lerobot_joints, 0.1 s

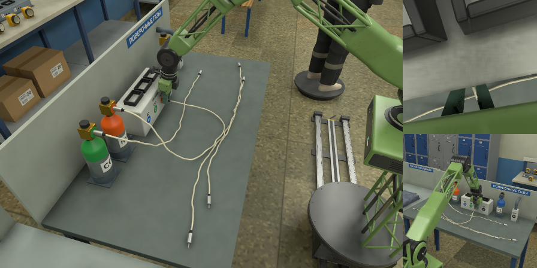R joints -13 53 85 -1 32 4, 999 218 46, 17 3 -98, 17 -98 0, 20. Torso joints 663. Base. Camera 428 1042 797, 31 -65 -69, -90 -43 0
{"j1.pos": -13.2, "j2.pos": 53.4, "j3.pos": 84.9, "j4.pos": -1.2, "j5.pos": 31.7, "j6.pos": 4.2, "grip.pos": 19, "t1.pos": 662.9, "forward.pos": 0.0, "left.pos": 0.0, "turn_left.pos": 0.0}

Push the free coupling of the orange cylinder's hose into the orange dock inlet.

{"j1.pos": -13.2, "j2.pos": 53.4, "j3.pos": 84.9, "j4.pos": -1.2, "j5.pos": 31.8, "j6.pos": 4.3, "grip.pos": 24, "t1.pos": 662.9, "forward.pos": 0.0, "left.pos": 0.2, "turn_left.pos": 0.0}
